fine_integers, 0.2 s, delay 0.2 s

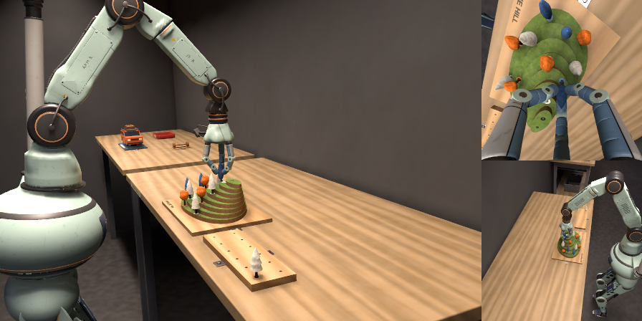R 456 -24 114, -1 0 -100, 100 2 -1, 13, tips 0 -14 146, 12 7 146, -13 7 146. Base. Camera 0 -1280 397, 38 91 -19, 92 -39 -4
45571,-2378,11369,-21976,-22385,53,1276,0,-1418,14571,1210,698,14589,-1309,730,14579,0,0,0

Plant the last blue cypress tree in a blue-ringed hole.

45603,-2377,10968,-21979,-22394,42,0,0,-477,14141,-171,-13,13879,-132,56,13910,-2,-1,0
